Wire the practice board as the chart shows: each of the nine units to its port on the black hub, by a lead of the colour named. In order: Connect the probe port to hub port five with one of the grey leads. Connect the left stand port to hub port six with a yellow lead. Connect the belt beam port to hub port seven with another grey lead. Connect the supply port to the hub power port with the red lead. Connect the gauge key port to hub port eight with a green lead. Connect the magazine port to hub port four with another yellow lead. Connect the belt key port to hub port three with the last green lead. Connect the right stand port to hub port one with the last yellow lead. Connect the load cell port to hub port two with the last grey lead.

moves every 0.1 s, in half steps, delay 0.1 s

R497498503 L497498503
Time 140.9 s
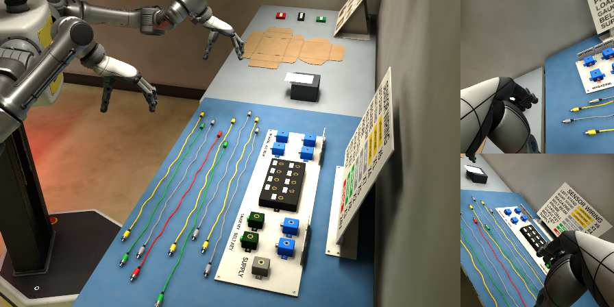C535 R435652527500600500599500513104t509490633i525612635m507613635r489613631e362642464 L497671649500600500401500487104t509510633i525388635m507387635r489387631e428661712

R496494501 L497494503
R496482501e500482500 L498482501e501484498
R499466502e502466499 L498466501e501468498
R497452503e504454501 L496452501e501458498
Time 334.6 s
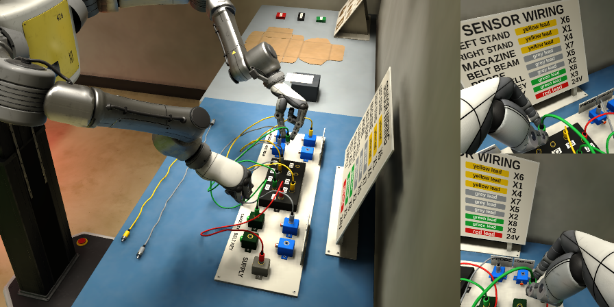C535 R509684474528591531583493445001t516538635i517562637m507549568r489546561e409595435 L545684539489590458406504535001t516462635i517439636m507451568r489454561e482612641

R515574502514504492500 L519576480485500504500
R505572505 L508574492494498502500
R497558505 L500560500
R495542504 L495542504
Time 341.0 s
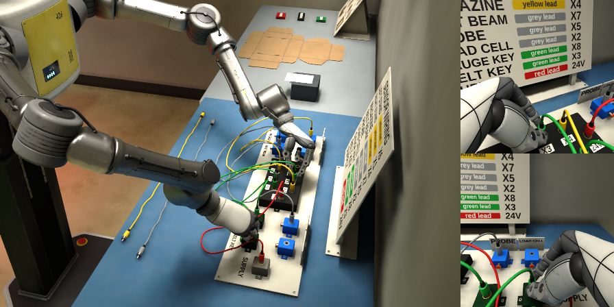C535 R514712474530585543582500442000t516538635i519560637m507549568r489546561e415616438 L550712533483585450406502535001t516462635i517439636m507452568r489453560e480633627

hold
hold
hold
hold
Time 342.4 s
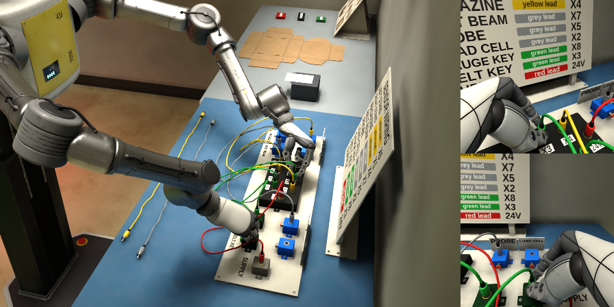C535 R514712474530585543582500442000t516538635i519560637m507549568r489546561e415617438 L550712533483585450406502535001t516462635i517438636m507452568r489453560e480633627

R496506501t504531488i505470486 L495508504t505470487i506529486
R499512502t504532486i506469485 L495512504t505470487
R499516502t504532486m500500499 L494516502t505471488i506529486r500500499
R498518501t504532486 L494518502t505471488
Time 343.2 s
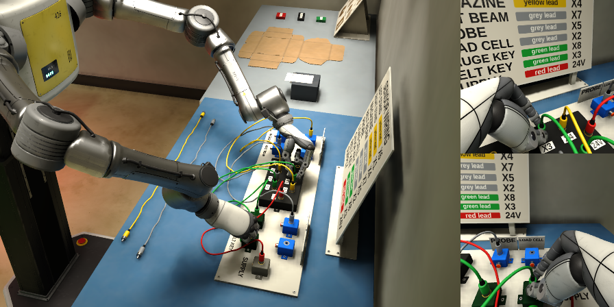C535 R514714474532584544582499442000t517539635i518561637m507549568r489546561e415619438 L550714533483584449406503535000t517461634i517439636m507452568r489453560e480635626

R498508501t504532486 L494508502t505471488
R498504501t504532486 L494506502t505471488
Rt504532486 L494506502t505471488
Rt504532486 Lt505471488
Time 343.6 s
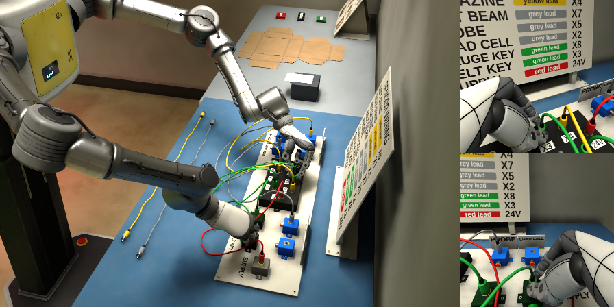C535 R514714474532584544582499442000t516538635i518561637m507549568r489546561e415620438 L550714533483584449406503535000t517461634i517439636m507452568r489453560e480635626

Rt504532486 Lt505471488
Rt504532486 Lt505471488
R499504502t504532487 L494504502t503478492i504522491
R499500502t503523491i504478490m500500502r500500502 L494500502t501492498i501508498
R499498502t500506497i500495497m500499507r500498506 L496498501t500501500i500499500
R499498502t499495499i499508499m500500508r500497508 L496498501
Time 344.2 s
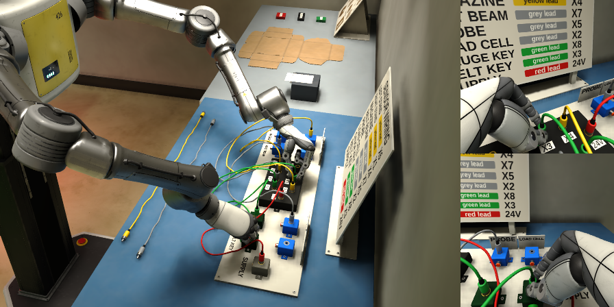C535 R514714474531584543582499442000t516538635i517561636m507548568r489546561e415619438 L550714533483584449406502535000t517462635i518438636m507452568r489453560e480635626

R498496501t499493499i499509499m499499510r500499506 L494496502
R495488497t499493499i499510499r500499506 L493486496t500500499i500499500
R490478494t499496500i499505500r500500504 L489474491t500502499i500497499
R487464489t500499500r500500504 L489456489t499505499i499493499m500501503r500501503
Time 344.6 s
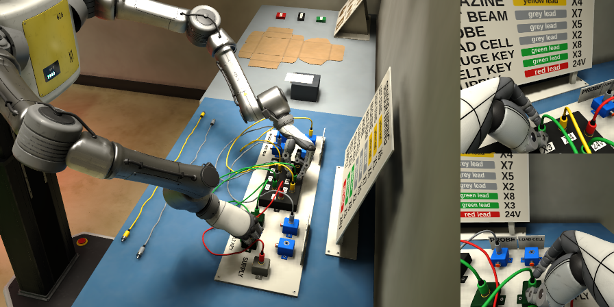C535 R514713473531585543582499442010t515532634i516568635m507547579r489544569e414618438 L551713532483584449406502535004t516465635i517437636m507452568r489453560e480634627

R483450484i500499501 L489442491t499506500i499493500m500502505r500501506e510458497
R480438481t500501500 L492426500t500503500i499495500m500501508r500501506e512440505
R480432481i500499500 L498418517m500500505r500501506e510426514
R484434486r500500499 L507422540m500500503r500501505e507416519
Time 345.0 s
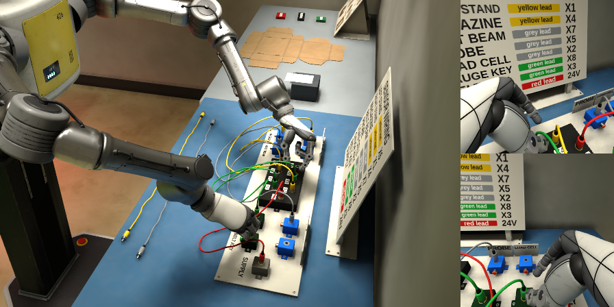C535 R511703470532584543581499442011t515531634i516570636m506547580r489544573e410610434 L550701530484585449406502535012t515470634i517430636m507453573r489455565e482627630

R487438489 L512434559m499500502r500502504
R490450494 L514454567m499500502r500501503
R493462498 L514470567m500500502
R494474500 L510484553m500500502e500466506
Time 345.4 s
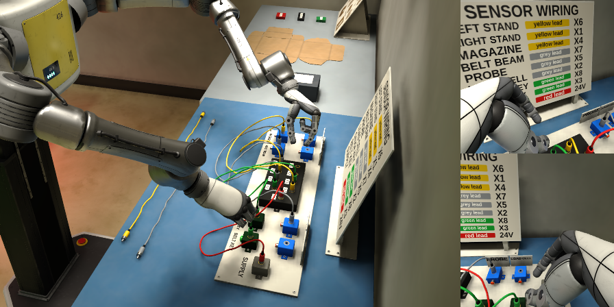C535 R509690466532584543581499442011t515531634i517569635m506547580r489544572e406599433 L553687541484584449406503534011t515469634i516430635m507453577r489457571e482611637

R496482499 L507492540m500500502e497494513
R496492501 L497498519m500500502
R497496503
L492496502
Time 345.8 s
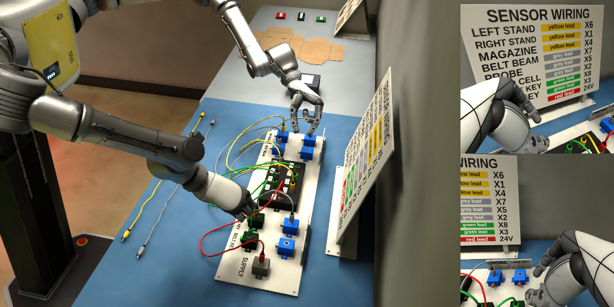C535 R508686466531585543582499442011t515531634i517569635m506547580r489544572e405595433 L556685549483584449406502535011t515469634i516430635m507454579r489456571e482606640

Lm500499501
hold
hold
L492500500
hold
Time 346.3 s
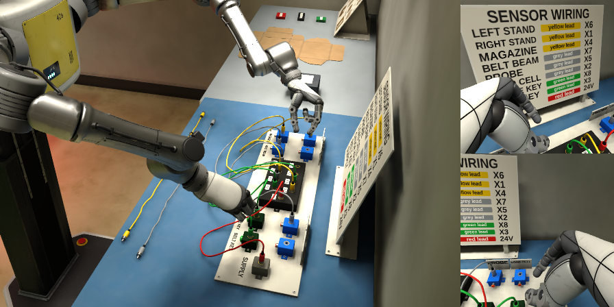C535 R508686466531585543582499442011t515531634i517569635m506547580r489544572e405595433 L556685550483584449406502535012t515469634i516430635m507453580r489456571e482606640

hold
L492498500
hold
hold
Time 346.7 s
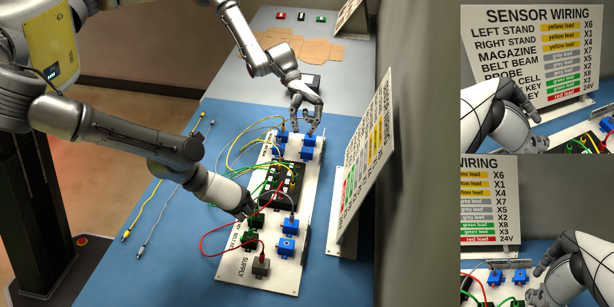C535 R508686466531585543582500442011t515531634i517569635m506547580r489544572e405595433 L556685549483584449406502535012t515469634i516430635m507453580r489456571e482606640

R497498503495498504500 L492498502506498498500
R497498505487498506500e526480520 L490498503514498496500
R494496508481496507500 L485498506519498493500
R488496509476494511500 L478498512525498491500
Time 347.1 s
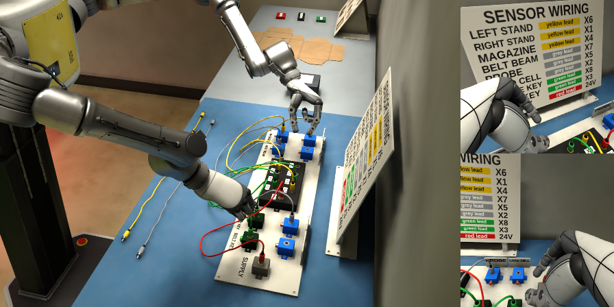C535 R508686466528588539582498443011t515531634i517569635m506547580r489544572e406593434 L555685550485588455406501534012t515469634i516430635m507453580r489456571e482605640

R483496513473494514500 L471500522529498492500e498480501
R476498517469492515500 L463500533531498492500
R467500517467492515500 L458500543533498491500
R462500519469492517500 L451502549533498491500
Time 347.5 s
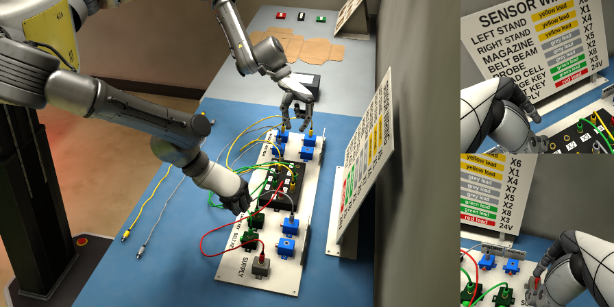C535 R504687467518596520586495449011t515531634i516569635m506547580r489544572e410587438 L550686556492597475405501532012t515469634i516430635m507453580r489456571e481602643

R458500520469494517500 L445502556533498491500
R454502521467494515500 L440506560533500491500e492466515
R450504522467492515500 L437508567535498492500e492470515
R446504523469492517500 L434508570535498492500e492474515
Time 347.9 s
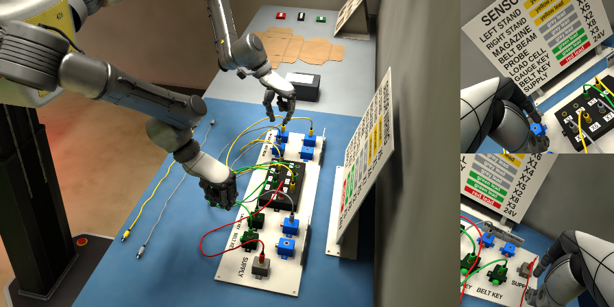C535 R494687470506600498589493455011t515531634i516569635m506547580r489544572e414581443 L539687569501600499405501531012t515469634i516430635m507453580r489456571e479596649

R444508524469492517500 L430510571533498493500e492476515
R442510522469492515500 L431512575533498493500e492480510
R442512522469494515500 L431516575533498493500e494486510
R440514523471494516500 L431516575531498494500e496494507
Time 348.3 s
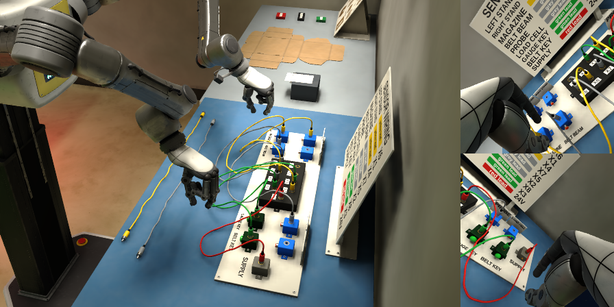C535 R482689474497597475592493462011t515531634i516569635m506547580r489544572e420578450 L525689585508597522404501529012t515469634i516430635m507453580r489456571e477591654

R440516525473494516500 L431520575531498494500e499498502
R438520523473494514500 L431524575532496495500e501522512
R438524523475494513500 L431526575530496496500e500538523
R436528524476494513500 L434530576528498495500e498548530
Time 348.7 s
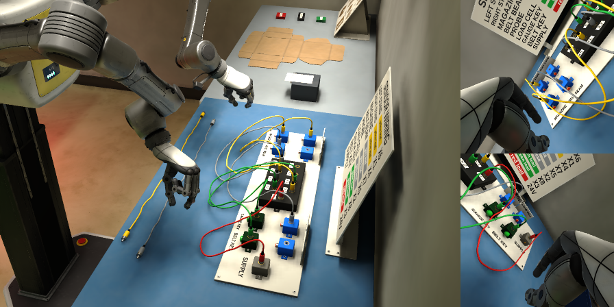C535 R469693477489589456594496467011t515531634i516569635m506547580r489544572e428578459 L510692602513589543404501528012t515469634i516430635m507453580r489456571e475591658

R434530524478496510500 L434534576524498496500e495554528
R434534522480496510500 L433536574522498496500e492562538
R433538520484496509500 L433540572520498497500e488568541
R433540520486498508500 L435542572518498497500e488558530
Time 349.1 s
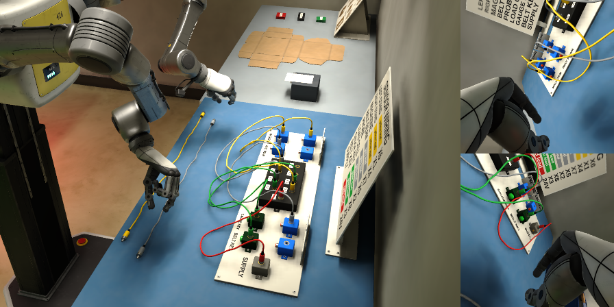C535 R455700482485580442596498471011t515531634i516569635m506547580r489544572e438585469 L497699619517581556404501527012t515469634i516430635m507453580r489456571e474603667

R433542520488498508500 L435544572516498498500
R432542518491498505500 L438544571514498498500e473566545
R438536517495498504500 L443540563e461566562
R444534515 L449536557e461550554
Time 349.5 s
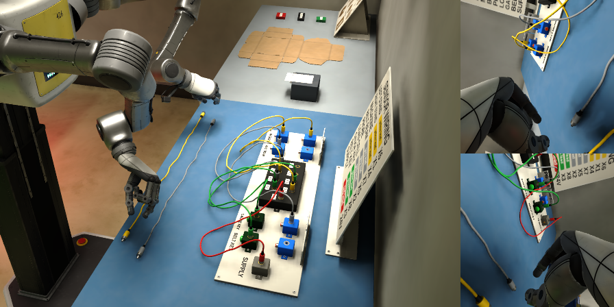C535 R441708486483575436596499473011t515531634i516569635m506547580r489544572e445599478 L484708634517575564403500526012t515469634i516430635m507453580r489456571e469615676

R455528510 L460528544e465538545
R469518506 L473516530e469526538
R484510502 L485508514e481518520
Le495504505
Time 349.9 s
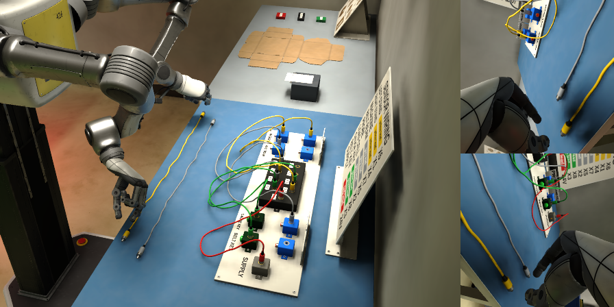C535 R432714488482574436596500474011t515531634i516569635m506547580r489544572e447609481 L477713643517574564403500526012t515469634i516430635m507453580r489456571e461624687

R498500499 L498500499
hold
R498498499
hold
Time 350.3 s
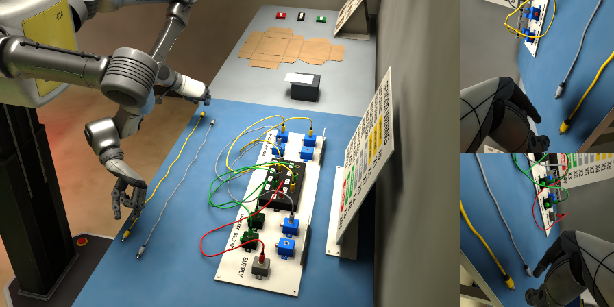C535 R432714488482574436596500473011t515531634i516569635m506547580r489544572e447610482 L476714643517574565403500526012t515469634i516430635m507453580r489456571e460625687

R497498497 L499496498
R498498494i501500500 L503496497
hold
hold
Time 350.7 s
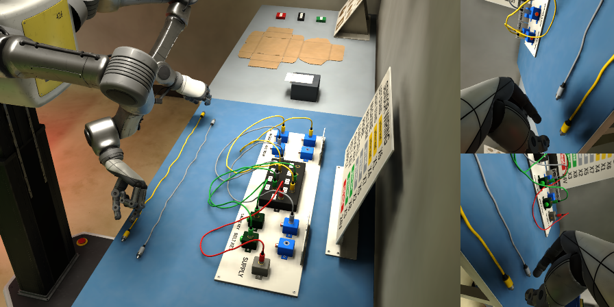C535 R433713488482574435596500473011t515531634i517569635m506547580r489544572e447610481 L477714643517574565403500526012t515469634i516430635m507453580r489456571e460625687

Ri499500500
hold
R498504501496500499500t500502500i499499500 L498502499504500499500t500499500i500502500
R496520501486500502500t500504499i500496499r500500499 L497518497514500496500t500497499i500504499
R497532503477500506500t500499500i499500500 L495532495525502493500t500501500i499500500
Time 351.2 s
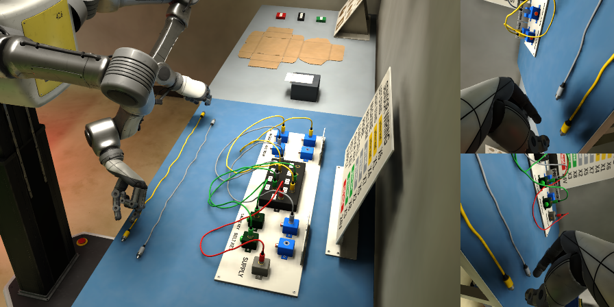C535 R432714488482572433596499473010t515532634i517569635m506547580r489544572e447611482 L477714643518573566403500526011t515469634i516431635m507453580r489456571e461625687

R499536504469500508500t500501500i500499500 L496536493533502491500t500498500i500501500e530564434
R499536504467500509500t500510498i501491498m500500498r500500498 L495536491533500491500t500492498i501508498m500500498r500500499e544546409
R497538503473500507500t502520494i503481493m500500496r500500497 L494536493527500493500t501481494i503519493m500500496r500500497e559512382
R498536501483500505500t500499501i500501501m500500501r500500501 L496530495519502495500t500501501i500499501m499500500r500500501e552496393
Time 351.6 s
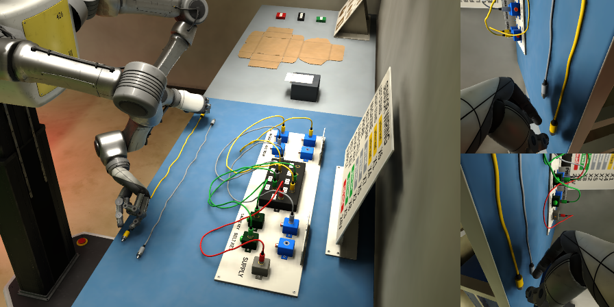C535 R432722488478555419596500473001t516537633i517563634m506547579r489544570e449624493 L477722643522555580404500526003t516464633i517436634m507453579r489456571e467637673

R497526497 L499522496t499501501i500498501m500500501r500500501e524502437
R496518499t498490503m500500502 L498516499t498510503i498489503m500500501r501500500e506506478
R496512501t499495501m500500501 L496510501t499505501i499495501m500500501r500500501
R498506501t500499500 L498506501i499495501
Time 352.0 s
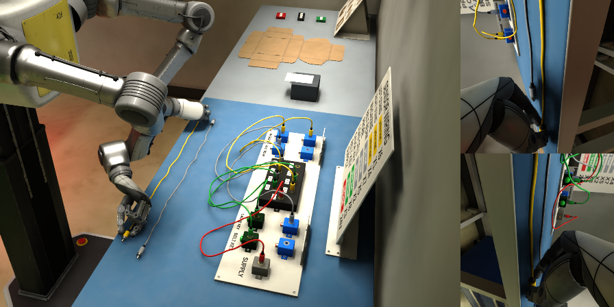C535 R432727488477550416596500473007t516534634i517567636m506547580r489544571e449631497 L477727642524550583404500527004t516464634i517435635m507453579r490456571e474638658

Li500498501r500500501
Ri500501500
hold
Ri500502499
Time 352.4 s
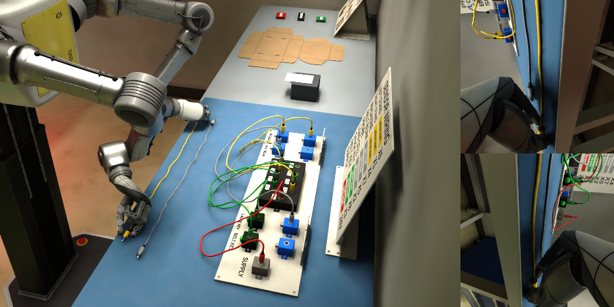C535 R432727488477550416596500473007t516533634i517567636m507547580r489544572e448632497 L477727643523550583404500527008t516467634i517434635m507453580r490456572e474638658

hold
hold
Rt501503500i500499501 Lt500498500i500501500
Rt501506500i500498501 Lt501496500i501504500
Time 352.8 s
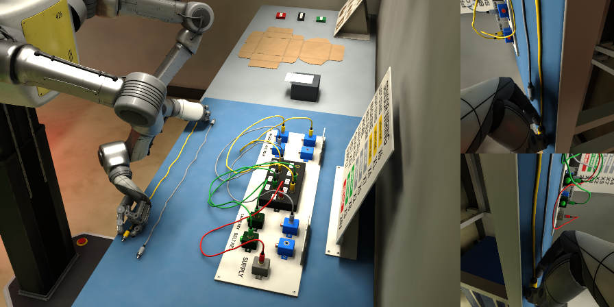C535 R432727488477550416596500473008t516533634i517568635m507547581r489544572e448632497 L477727643523550583404500527007t516467634i517434635m507453580r490456572e474638658

Ri500497501
Rt501507500i501495500 Lt501496500i501504500
Rt502508499i501493500 Lt501496500i501505500
Rt502509499i501492499 Li501506500
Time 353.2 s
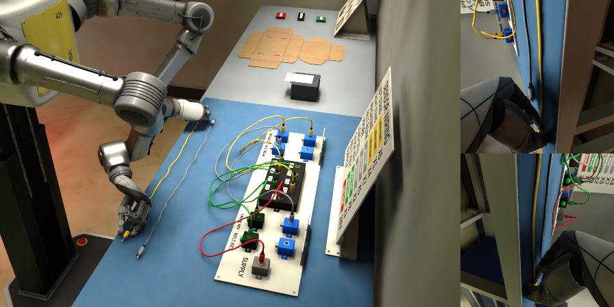C535 R432727488477550416596500473005t516535636i517566636m507547580r489544572e449632497 L477727642524550583404500527003t516464634i517435636m507453580r490456572e474638658

Rt502510499i501492499 Lt501497500i501507500
Rt501507499i501494499 Lt500496499i501506498
Rt501508497i501492497m500500499r500500499 Lt501492497i502509496m500500498r500500498
Rt501512496i502488496m500500497r500500497 Lt501487496i502513495m500500496r500500497
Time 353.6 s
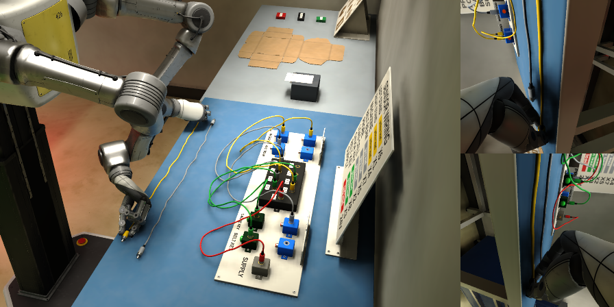C535 R432727488477550416596500473001t516537636i517563637m506547580r489544572e449632497 L477727642524550583404500527002t516463635i517437637m507453580r490456572e474638658

Rt502516494i503485494m500500496 Lt501488496i502513495
Rt502516495r500500497 Lt501488497m500500497r500500497
Rt502516495m500500497r500500497 Lt501488496i502513495m500500497r500500497
Rt501515495i502486495m500500497r500500497 Lt501489497m500500497r500500497
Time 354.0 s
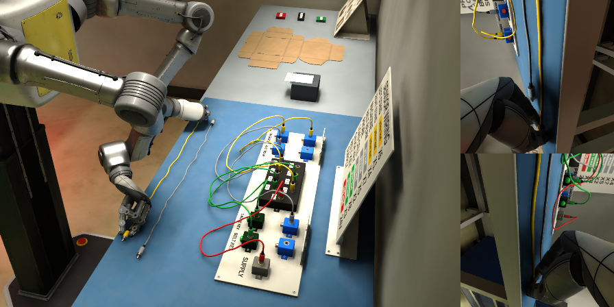C535 R432727488477550416596500473000t516538635i517562636m507547577r489544568e449632497 L477727642524550583404500527000t517462634i517437636m507452576r490456568e474638658

Rt501515495m500500497r500500497 Lt501489497m500500497r500500497
Rt501515495m500500497r500501497 Lt501489497m500500497r500500497
R498498499t501515495m500500497r500501497 L498498501t501489497i502513496m500500497r500499497
R498492499t501515495m500500497r500501497 L496490499t501489497m500500497r499499497
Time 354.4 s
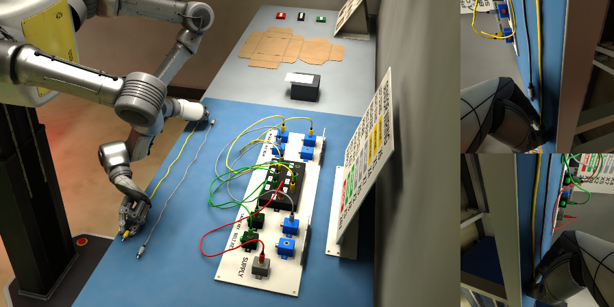C535 R432727488477550416596500473000t516538635i517562636m507547573r489544564e449632497 L477727642523550583404500527000t517461634i517438636m507452572r490456564e474638658

R498480501504500499500t501514496i502487496m500500497r500501497 L496478499498500501500t501489496i502512496m500500497
R499462504512500497500t501510497i502490497m500500497 L497462497488500503500t500492498i501508498m500500497r499499498
R498450507521500494500t501508498i501492498m500501498r500501500 L495450491479500506500t500494498i501506498m500500499r500499500e491452550
R499442511529500492500t501509497i501491497m500501500 L492440486473498507500t500494498m500500501r500499501e475454577
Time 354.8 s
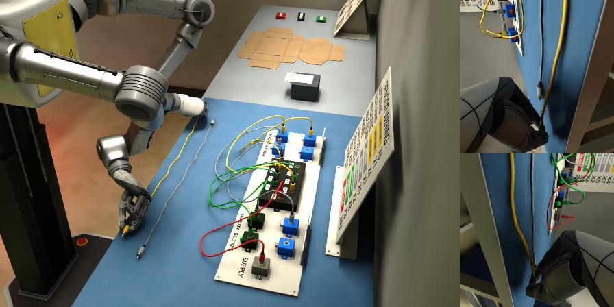C535 R433722489478555420596500474001t516538635i517562636m507548570r489546561e449627496 L477722642522555580404500527001t516462634i517438636m507452569r489455561e474634661

R502446514529500492500t501510497i501490497m500500501 L492444486471500506500t500492498i501508498e468460579
R502468508t501512496i502488496 L495466491482500503500t501491497i502509497e478478548
R498490501504502499500t501512497m500500499r500500499 Lt501490497i502510497m500500499r500500499
Rt501510497i502490497 Lt501490497
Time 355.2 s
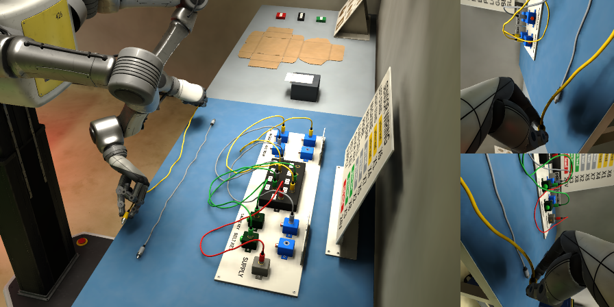C535 R433713492481568429596500474001t516538635i517562636m507548570r489546562e449613489 L476713639520568570404500527001t516462634i517438636m507452570r489454562e468626675

Rt501508498i501492498m500500499r500500501 Lt500494498i500506498
Rt501508498m500499502 Lt500494499m500500501r500500501
Rt501508498r500499502 Lm500500502
Rt501508498 Lr500501502
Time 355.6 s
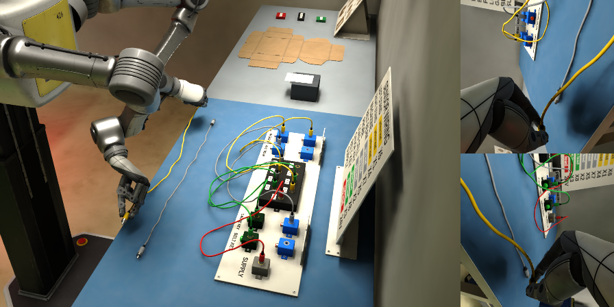C535 R433714492480568429596500473001t516538635i517562637m507548570r489546562e449613488 L476714639520568570404500527002t516463634i517438636m507452570r489454562e468626676

R498502499 L496500501m500500502
hold
hold
hold
R517484510501500498500 L511484489498500501500
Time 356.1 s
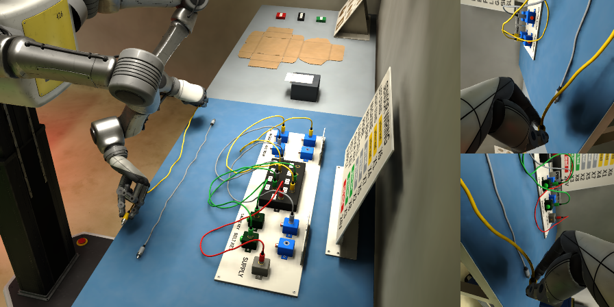C535 R433714492480568429596500473001t516538635i517562637m507547571r489545563e449614488 L476714639520568571404500527002t516462635i517438636m507452572r489455563e468626676

R541470520505500496500 L527468478496498499500
R562458529508500498500 L541456468494498500500
R571450532510500497500 L550452464490498501500e508452492
R576446537511500495500 L555446460487496499500e508448492
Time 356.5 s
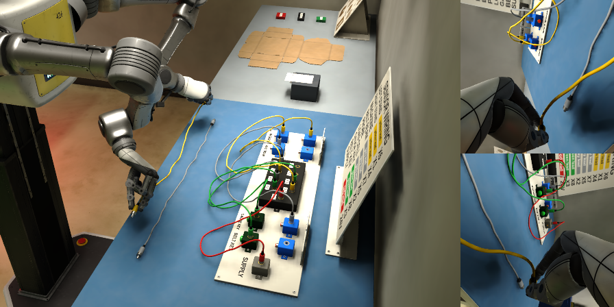C535 R441709496481570431596500473001t516538635i517562637m507547571r489545563e449606489 L481708635519570569403501526002t516462635i517438636m507452572r489455563e469621676

R578446537513500494500m500500501r500500501 L555444460485494498500e505450496
R581448538517500493500 L555444460483494498500e500454500
R581450538519500493500t501510497i502491497 L557448459481494499500e500456500
R583452538521500492500t501511497i502489497m500500499r500500499 L559450459477494498500t501493498r500500501e496464501
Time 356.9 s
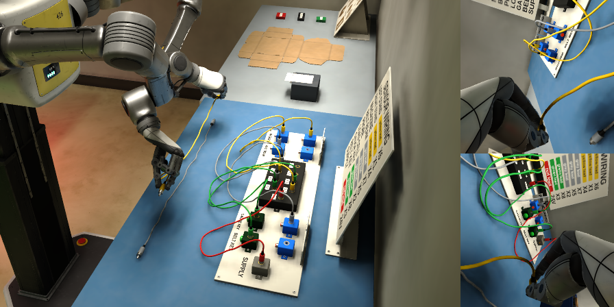C535 R459697505483577439596499473001t516538635i517562637m507547572r489545564e447591488 L494698627516577561402503521002t516462635i517438636m507452572r489455563e470610675

R583454538525500491500t501512496i502488496m500501498r500501498 L561452458474492497500t501492497i501508497m500500499e496470501
R585458537526500489500t502513496i502487496m500501497 L561456456472490497500t501490497i501509497m500500498r500499499e498476501
R585464537528500488500t502514496i502486495r500501498 L563460456470490498500t501490497i502510497m500500497r500499498e499480498
R587468536532500487500t502515496m500500498 L565466457468490498500t501488496i502511496r500499497e500484500
